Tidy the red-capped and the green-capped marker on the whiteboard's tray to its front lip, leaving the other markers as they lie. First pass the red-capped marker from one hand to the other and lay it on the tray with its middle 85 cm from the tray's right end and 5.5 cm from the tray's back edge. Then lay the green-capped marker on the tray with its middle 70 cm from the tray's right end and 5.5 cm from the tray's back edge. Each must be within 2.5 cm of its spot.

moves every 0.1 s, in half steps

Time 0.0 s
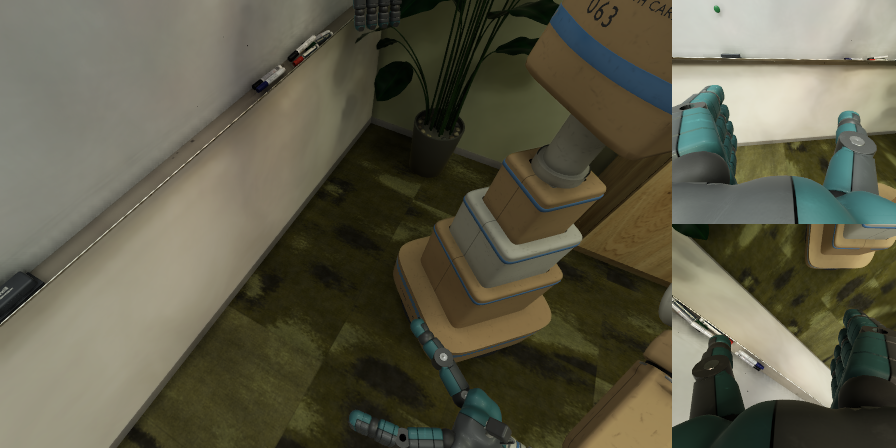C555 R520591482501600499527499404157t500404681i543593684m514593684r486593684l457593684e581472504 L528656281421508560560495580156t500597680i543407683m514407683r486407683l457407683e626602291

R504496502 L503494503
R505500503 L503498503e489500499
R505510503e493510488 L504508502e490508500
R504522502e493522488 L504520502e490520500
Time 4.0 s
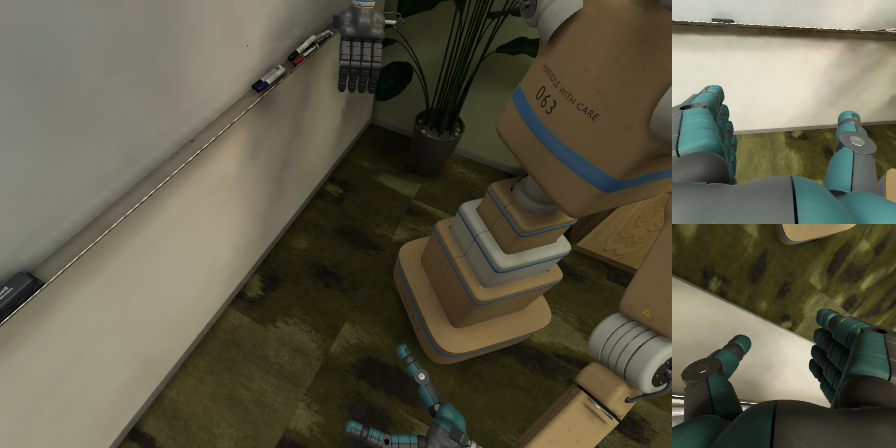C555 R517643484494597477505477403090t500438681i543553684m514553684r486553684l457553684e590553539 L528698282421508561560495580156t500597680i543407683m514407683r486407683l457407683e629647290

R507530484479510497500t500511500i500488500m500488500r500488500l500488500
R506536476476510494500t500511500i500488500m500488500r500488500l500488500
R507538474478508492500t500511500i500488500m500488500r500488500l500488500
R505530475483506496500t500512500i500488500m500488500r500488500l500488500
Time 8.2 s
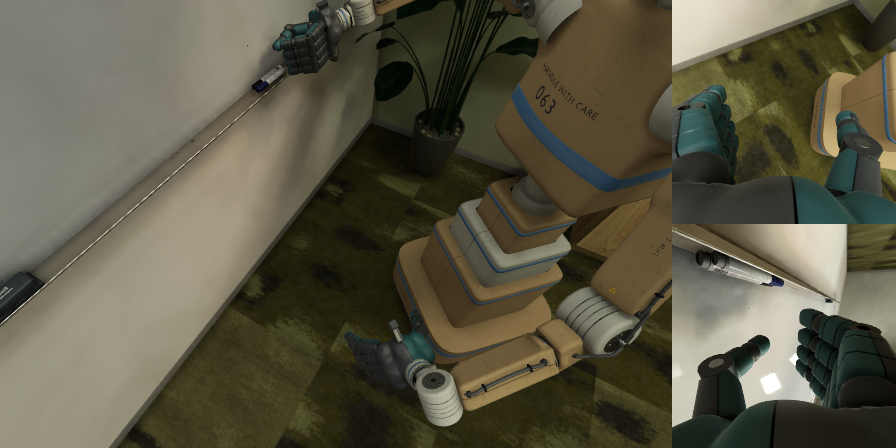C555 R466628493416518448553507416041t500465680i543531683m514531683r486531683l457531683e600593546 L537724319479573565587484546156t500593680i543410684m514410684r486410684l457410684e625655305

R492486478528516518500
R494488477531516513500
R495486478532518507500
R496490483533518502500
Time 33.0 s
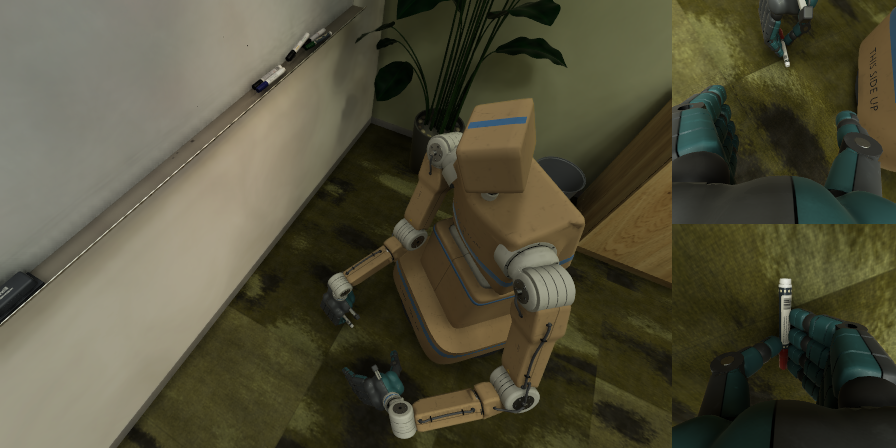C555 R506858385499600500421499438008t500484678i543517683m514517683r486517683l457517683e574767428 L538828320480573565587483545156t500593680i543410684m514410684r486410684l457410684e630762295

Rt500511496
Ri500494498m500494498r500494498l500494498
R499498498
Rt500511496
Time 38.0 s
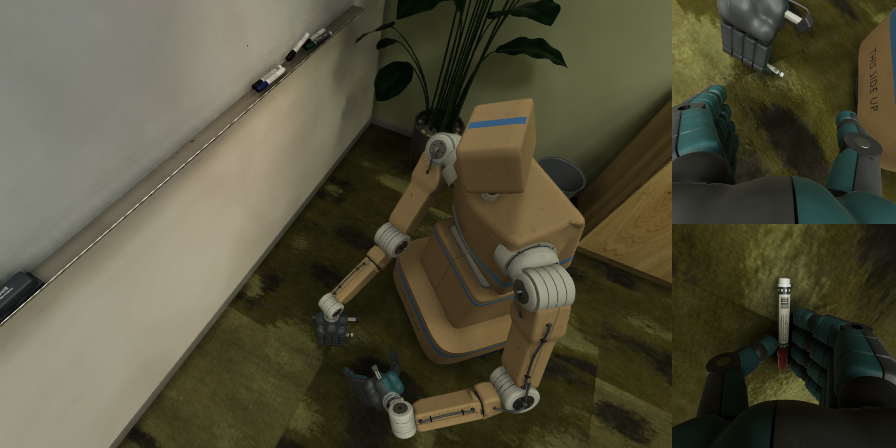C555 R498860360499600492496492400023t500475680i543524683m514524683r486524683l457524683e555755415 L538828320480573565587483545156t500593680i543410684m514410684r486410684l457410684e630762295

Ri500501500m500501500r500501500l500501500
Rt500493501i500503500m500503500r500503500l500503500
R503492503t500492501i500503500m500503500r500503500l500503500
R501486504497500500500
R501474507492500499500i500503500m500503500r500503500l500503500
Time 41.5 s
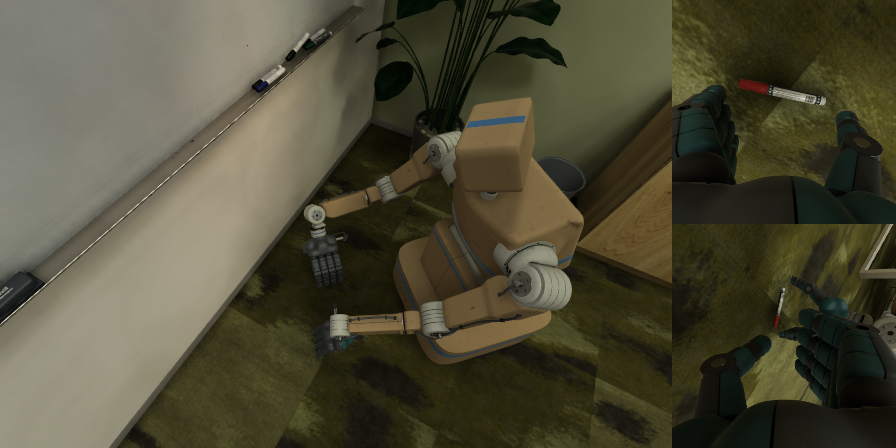C555 R494813403518573434519431430038t500467681i543530683m514530683r486530683l457530683e560761479 L507858354500599511599498517156t500593681i543409684m514409684r486409684l457409684e585763344

L498524520476498499500t500497501i500501500m500501500r500501500l500501500
L500520513484498500500t500492503i500503501m500503501r500503501l500503501
L499514506t500497500i500504500m500504500r500504500l500504500
L501510502498500501500t500497501i500501500m500501500r500501500l500501500
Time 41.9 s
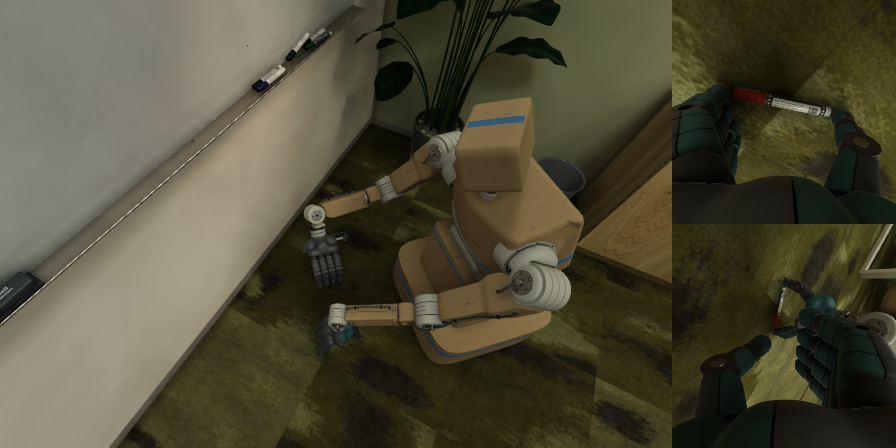C555 R494813403518573434519431430038t500467681i543530683m514530683r486530683l457530683e560761479 L507864357501600498598500518148t500588682i543414684m514414684r486414684l457414684e580759349

L502504499t500491503i500503501m500503501r500503501l500503501
L503500500501498502500t500499498i500502499m500502499r500502499l500502499
Lt500494498i500508499m500508499r500508499l500508499
Lt500497501i500501500m500501500r500501500l500501500
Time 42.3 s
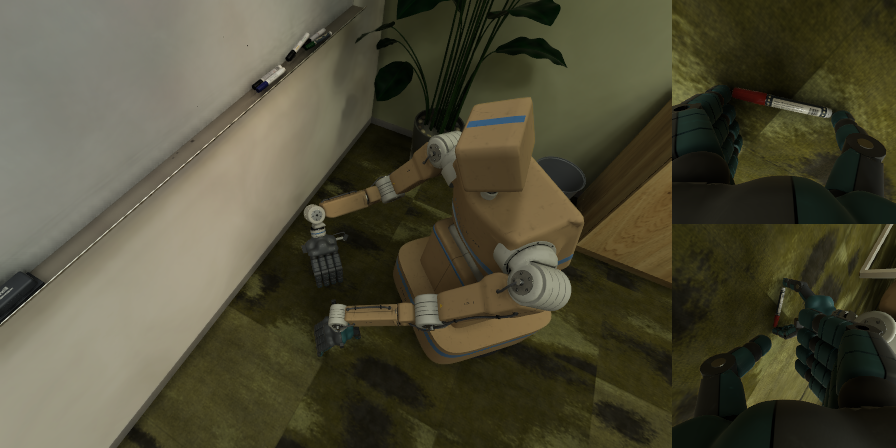C555 R494813403518573434519431430038t500467681i543530683m514530683r486530683l457530683e560761479 L507865357500600499598500518143t500586681i543418684m514418684r486418684l457418684e580759349

L503498500498498501500t500483504i500506502m500506502r500506502l500506502
L503498500t500472504i500511502m500511502r500511502l500511502
L502498499501498502500
L500500500501498502500i500509501m500509501r500509501
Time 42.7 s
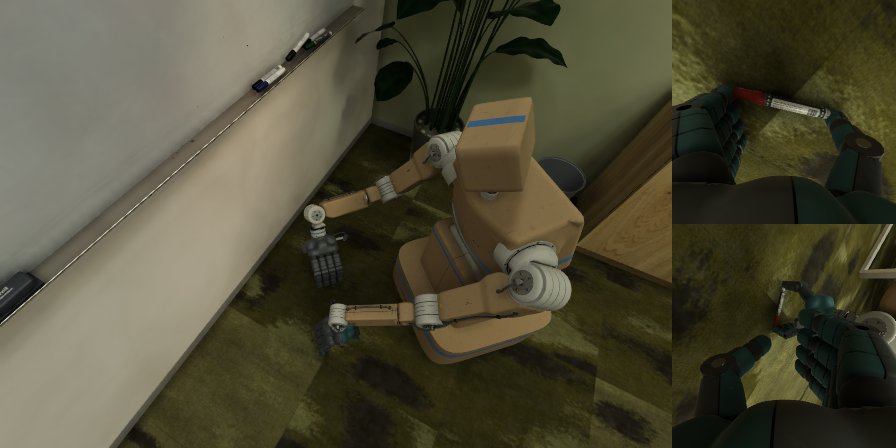C555 R494813403518573434519431430038t500467681i543530683m514530683r486530683l457530683e560761479 L507864357501600499598499519129t500577683i543422685m514422685r486422685l457422685e580759349

Lt500479502i500508501m500508501r500508501l500508501
Lt500478502i500510501m500510501r500509501l500509501
hold
L502500499m500509501
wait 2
L503496497
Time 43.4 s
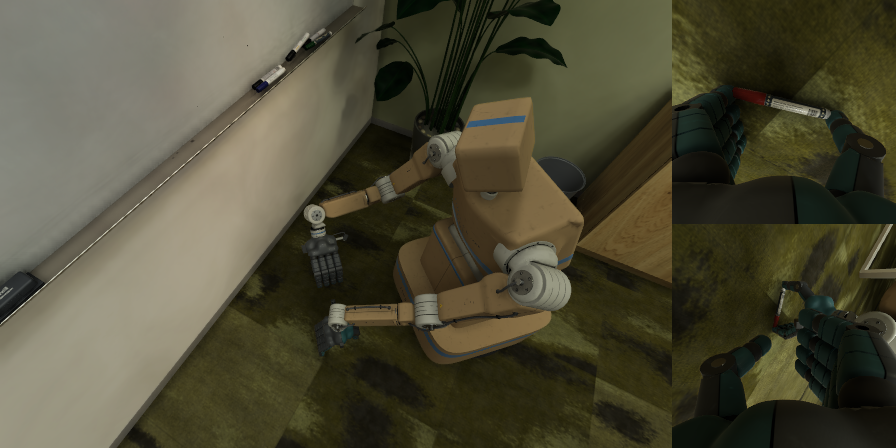C555 R494813403518573434519431430038t500467681i543530683m514530683r486530683l457530683e560761479 L507864357501600499598500520129t500578682i543423684m514423684r486423684l457423684e579759349

L503492497
L502482496503498503500
L502472496507496502500t500478502
L504464499515494503500
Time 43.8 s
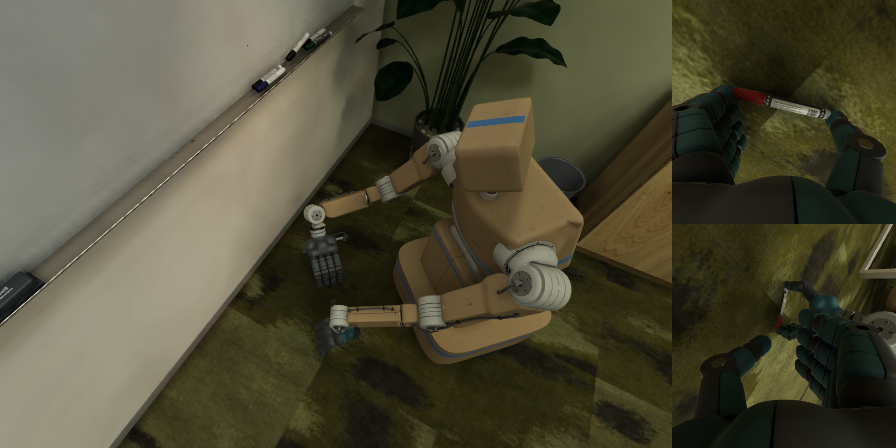C555 R494812403518573434519431430038t500467681i543530683m514530683r486530683l457530683e560761479 L507861357499600502598500522129t500577682i543423684m514423684r486423684l457423684e583761349

L503458503524492504500
L502454506531490503500
L502452509534488503500
R502496499 L505450509537488503500
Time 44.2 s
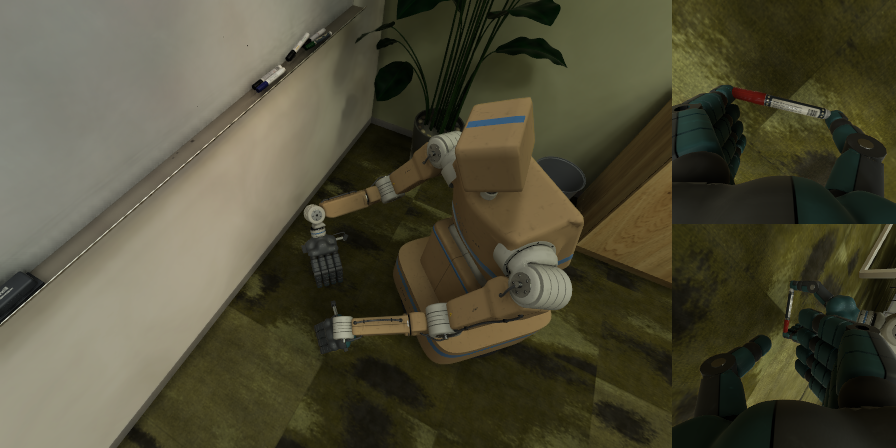C555 R494812403518573434519431430038t500467681i543530683m514530683r486530683l457530683e560761479 L507852358496598521596498528129t500577682i543423684m514423684r486423684l457423684e590765344

R503496495 L508450509537488503500
R506494485498500501500 L508450506537488503500
R510494471497500500500 L506448508538488505500
R514492457494500499500 L508448509538488505500
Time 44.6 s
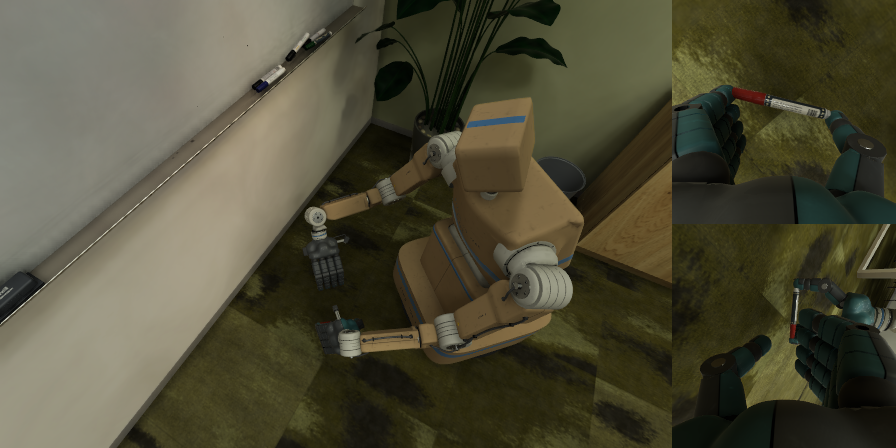C555 R495812400518572433519430431038t500467681i543530683m514530683r486530683l457530683e561762477 L509842360490589545593493536129t500577682i543423684m514423684r486423684l457423684e596768336

R518488446493500498500 L509448508538488505500
R520488442493500498500 L509446508538488505500
R520488442492500499500 L510446510537488503500
R519490445490500498500 L509452508534488503500
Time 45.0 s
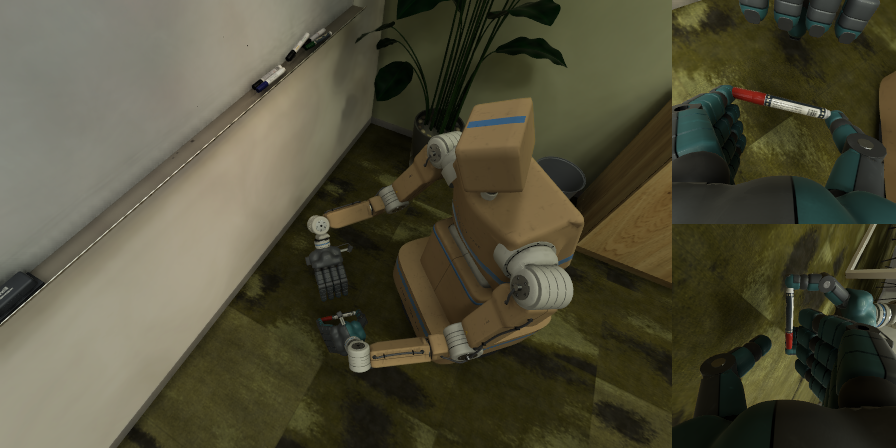C555 R499810387519567428518426435038t500467681i543530683m514530683r486530683l457530683e563765470 L511830363481572567590485542129t500577682i543423684m514423684r486423684l457423684e603769329

R518490449493500498500 L508460506529490504500
R512492461496500498500 L505470503521494503500
R508492475496500498500 L503482503511496501500
R505496491 L501490502506498501500
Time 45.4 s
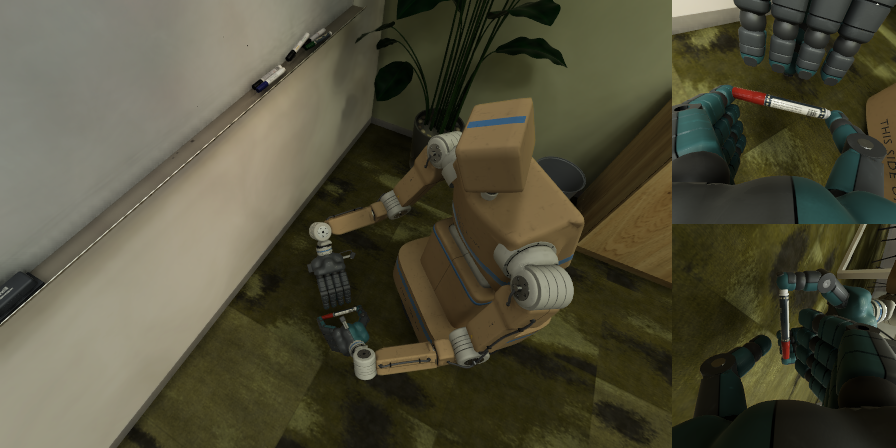C555 R502809379520564426517423438038t500467681i543530683m514530683r486530683l457530683e564767464 L511825364477563574588481544129t500577682i543423684m514423684r486423684l457423684e608770325

L501496502503500500500
hold
R500496500
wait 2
L501496502
L500496503
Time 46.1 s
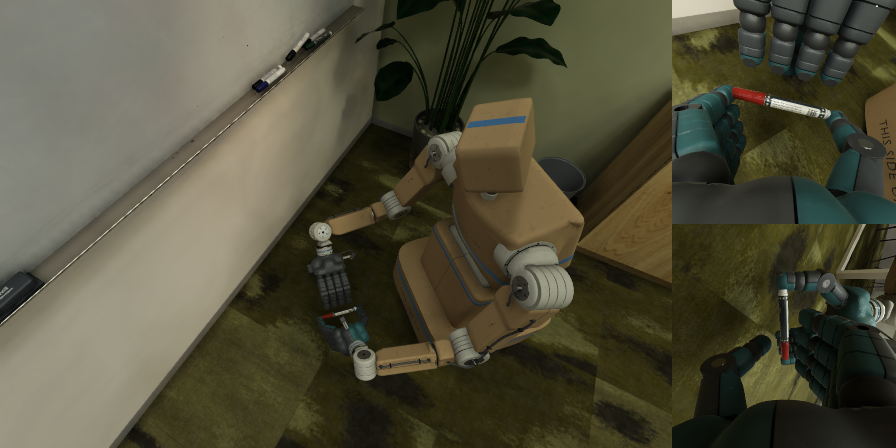C555 R502809379520564426517423438038t500467681i543530683m514530683r486530683l457530683e564767464 L511825364477562575588481543129t500577682i543423684m514423684r486423684l457423684e608770325

hold
hold
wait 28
R500492500 L500494500
R500486500e495490497 L500486500e494490499
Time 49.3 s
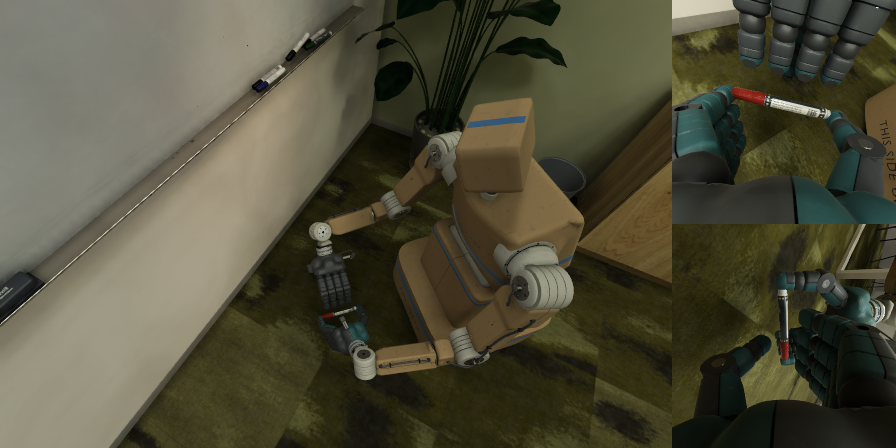C555 R502809379520564426517423438038t500467681i543530683m514530683r486530683l457530683e564767464 L511825364477562575588481543129t500577682i543423684m514423684r486423684l457423684e607770325

R498480501500500503500e496480495 L500478500e494480499
R500472500e496472493 L500472500e493472501
R500468500e496466493 L500470500e493466501
R500462500e495460491 L499462498e493460501
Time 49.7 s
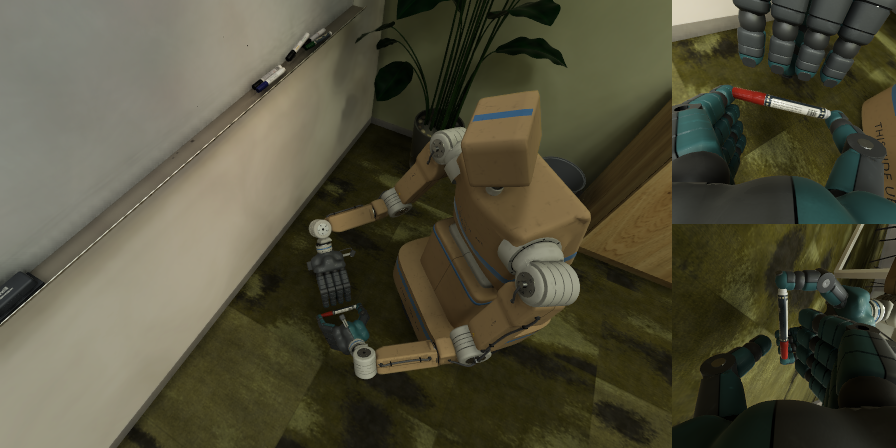C555 R501804379520564426518423438038t500467681i543530683m514530683r486530683l457530683e565762463 L511820364477562575588481543129t500577682i543423684m514423684r486423684l457423684e607764326

R500456500e495454491 L500454500498500501500e493454501
R500450500e496450493 L500450500e494450502
R501444502e496450493 L500446500e493450501
R501446502e496450493 L500446500e492450499
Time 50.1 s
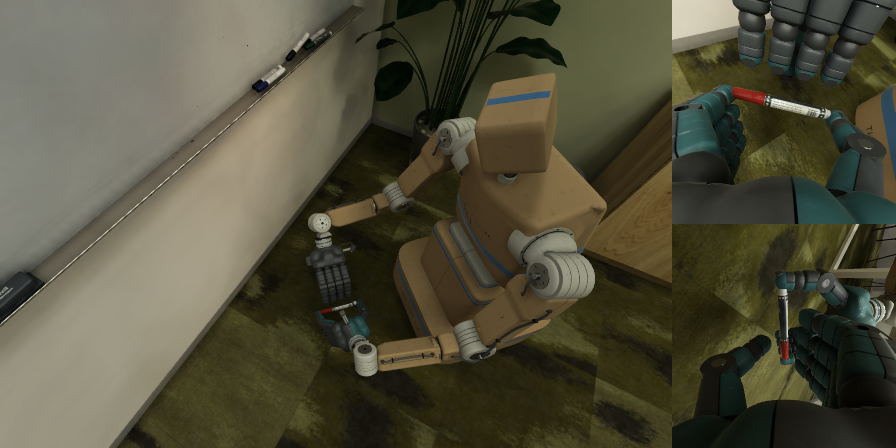C555 R501793379520564426518423438038t500467681i543530683m514530683r486530683l457530683e565752463 L510809364476563574588482544129t500577682i543423684m514423684r486423684l457423684e607755326

R500450500e496450493 L500450500e493450501
R502456499e495450491 L503454500e492450499
R502456499e498450491 L502456499e492450499
R501456502e496450493 L502456499501500502500e492450499
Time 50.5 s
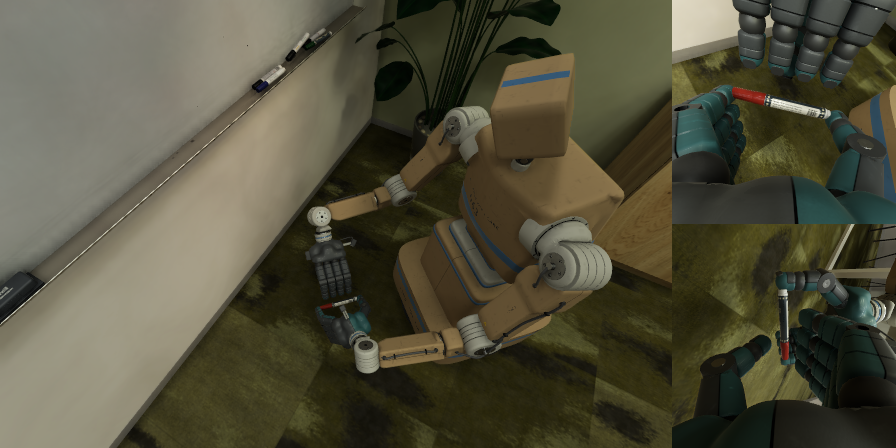C555 R501783379520564426518423438038t500467681i543530683m514530683r486530683l457530683e565741461 L510799364476563574588482544129t500577682i543423684m514423684r486423684l457423684e607744327

R500454500e496450493 L502456499e492448499
R503454500e496450493 L501454502e491448502
R503456500e496450493 L501456502e490448500
R501456502e496450493 L501454502e490448500
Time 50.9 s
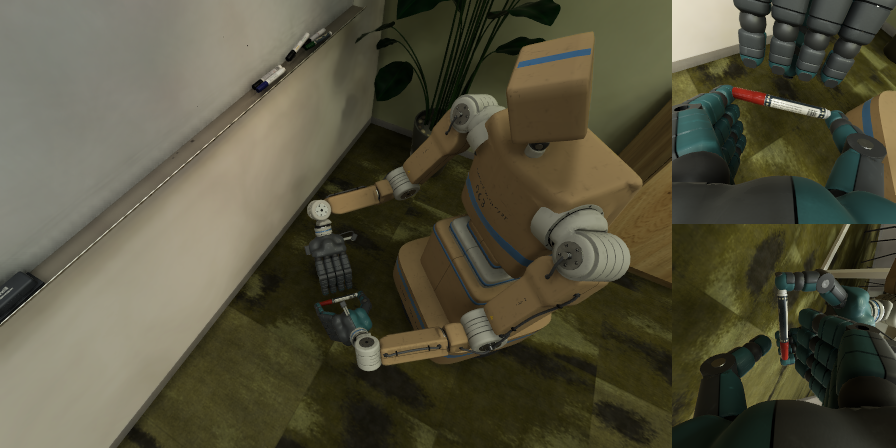C555 R501774379520564426518423438038t500467681i543530683m514530683r486530683l457530683e566731461 L510790364476562575588482543129t500577682i543423684m514423684r486423684l457423684e607734327

R500456500e494448492 L502456499e490448500
R500454500e495448494 L500452500e490448500
R500456500e495450494 L503454500e490448500
R501456502e495450494 L501456502e490448500
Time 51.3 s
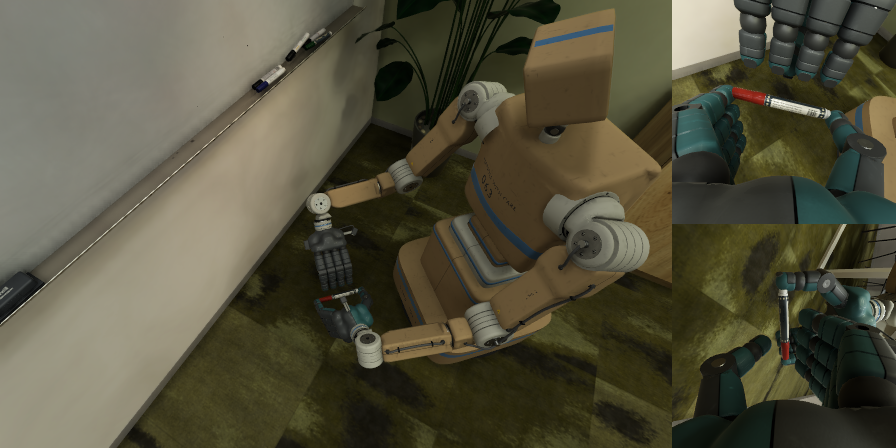C555 R501766379520564426518423438038t500467681i543530683m514530683r486530683l457530683e566720460 L510782364476562575588482544129t500577682i543423684m514423684r486423684l457423684e607723327

R503456500e495450494 L503458500e487448500
R503456500e496450493 L501456502e487448500
R502458499e494450492 L503456500e489448499
R502458499e494450492 L503458500e489448499
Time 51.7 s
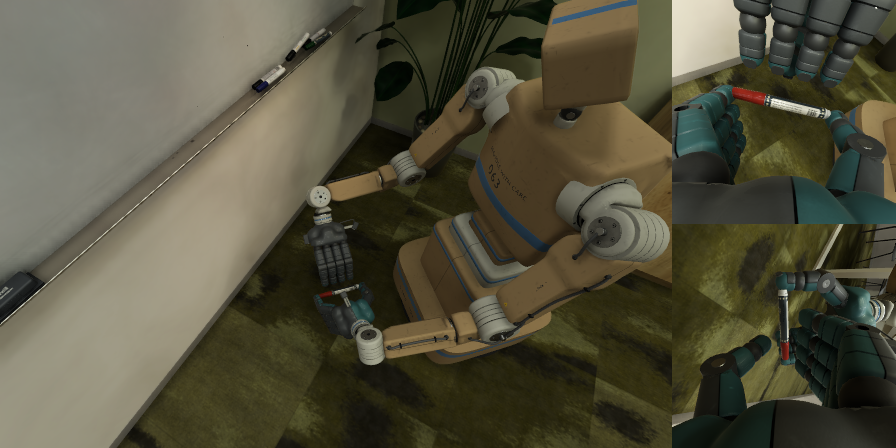C555 R501757379520564426518423438038t500467681i543530683m514530683r486530683l457530683e566710459 L510773364476562575588482543129t500577682i543423684m514423684r486423684l457423684e606713328

R502452499e495448494 L502454499e489448499
R501454502e495448494 L502454499e489446499
R501458502e493448495 L503456500e487446500
R503456500e495448494 L503456500e487446500
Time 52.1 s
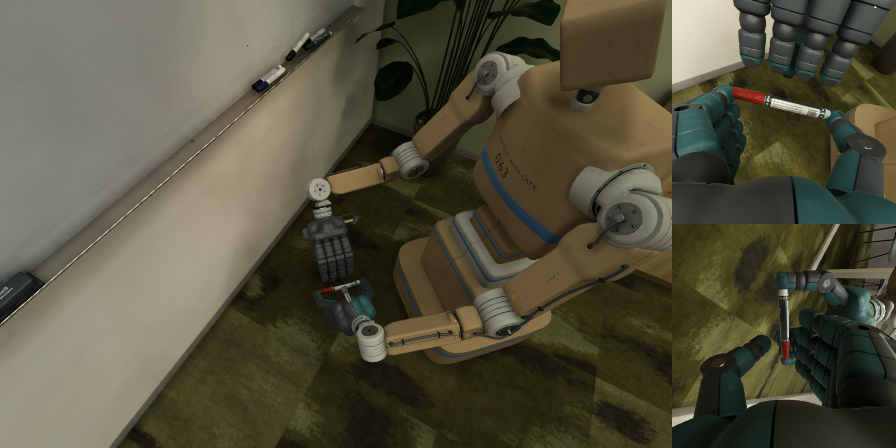C555 R501748379520564426518423438038t500467681i543530683m514530683r486530683l457530683e566700458 L510764364476562575588482543129t500577682i543423684m514423684r486423684l457423684e606703328

R503456500e495448494 L503456500499500498500e487446500
R503454500e493448495 L503454500e487446500
R503458500e492448494 L503458500e487446500
R501456502e492446494 L502456499e487446497
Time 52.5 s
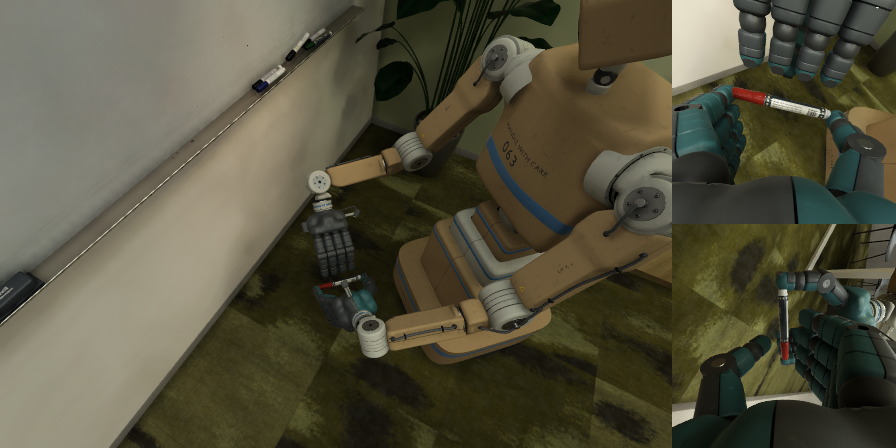C555 R501739379520564426518423438038t500467681i543530683m514530683r486530683l457530683e567690458 L511755364477562574588481543129t500577682i543423684m514423684r486423684l457423684e605692329

R501454502e492446494 L503454500e487446497
R503454500e492446494 L501454502e487446497
R502454499e492446494 L503454500e489446499
R502456499e492446494 L503456500e487446497
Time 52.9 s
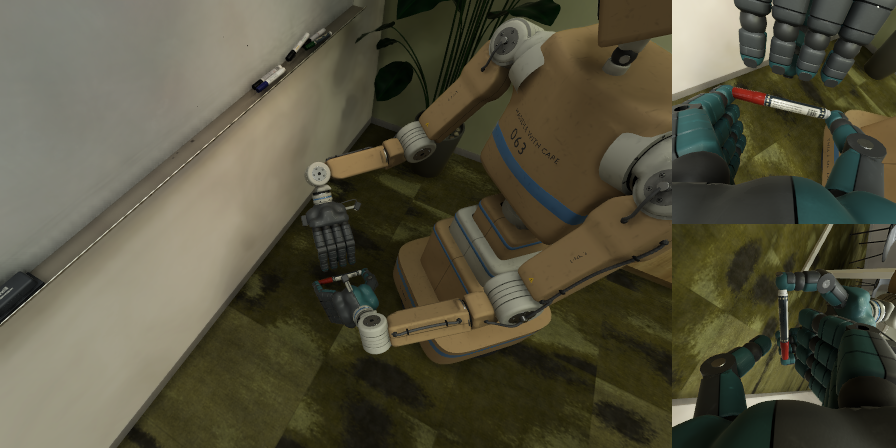C555 R501730379520564426518424438038t500467681i543530683m514530683r486530683l457530683e567679457 L511746364476562575588481543129t500577682i543423684m514423684r486423684l457423684e605681329

R503456500e492446494 L503456500e487446497
R503456500e492446494 L503456500e486444499
R503452500499500498500e491446495 L503452500e486444499
R503454500e491446495 L503454500e486446499
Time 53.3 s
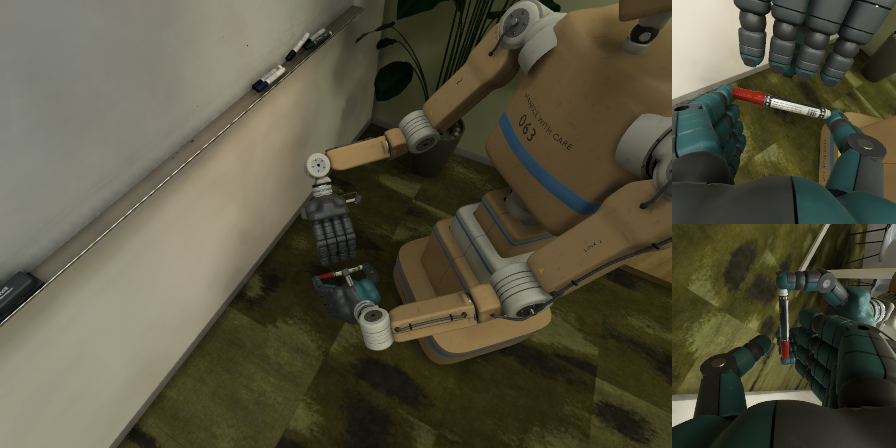C555 R501722379520564426518423438038t500467681i543530683m514530683r486530683l457530683e567669457 L511738364476562575588481543129t500577682i543423684m514423684r486423684l457423684e605671329

R503456500500500500500e492448494 L504456502e486446499
R503458500e491448492 L504458502e485444497
R503460500e491446492 L503460500e483442498
R503466500e490444490 L503466500502500499500e479440497
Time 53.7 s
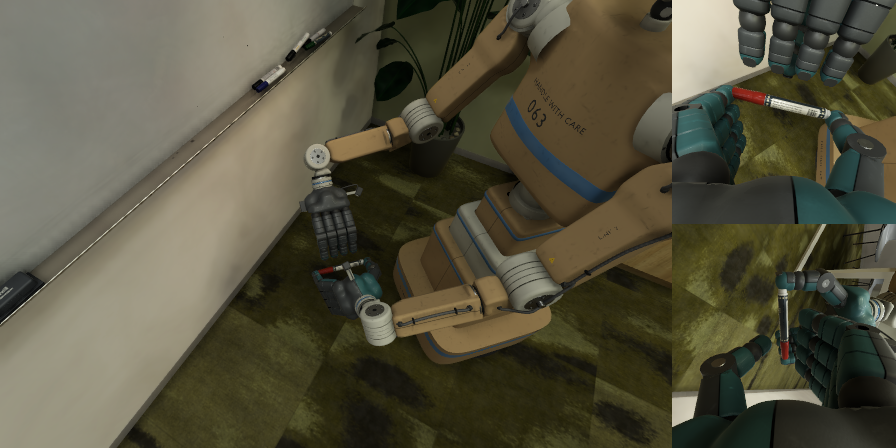C555 R501714379520564426518423438038t500467681i543530683m514530683r486530683l457530683e567658457 L511730364477562575588481543129t500577682i543423684m514423684r486423684l457423684e604661329

R503474500e488456492 L503472500e482452497
R503480500e489472493 L503478500500500500500e486470499
R503486500e491484495 L503486500e490484498
hold
